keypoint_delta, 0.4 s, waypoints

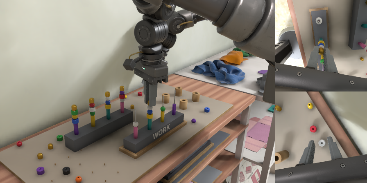R 42 465 1194, -37 91 -21, -48 0 88, 33. L 38 368 798, 0 100 -1, -51 0 86, 14. Base. Camera 521, 0 39 92, 100 0 0

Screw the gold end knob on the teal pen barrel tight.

R499500500503501500501500500 L500500500530500519470500483 B499500500
